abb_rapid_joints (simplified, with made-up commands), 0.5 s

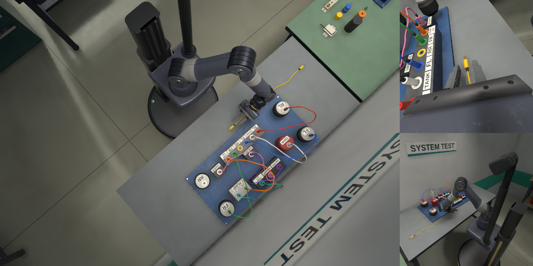R joints -34 51 93 -43 80 -29, 421 62 43, -2 -82 -58, -100 3 -1, 30. Torso joints 500. Base. Camera 466 -250 1370, -10 10 -99, 68 73 0
MoveAbsJ [-33.7,50.6,92.7,-42.8,79.6,-29.2], v10, fine, tool0;
g_MoveTo 30.2;
Set_torso [500.0];
Set_base [0.0,0.0,0.0];

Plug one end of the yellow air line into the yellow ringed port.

MoveAbsJ [-32.9,51.0,92.8,-43.2,79.1,-29.1], v20, fine, tool0;
g_MoveTo 23.2;
Set_base [0.0,0.1,0.0];
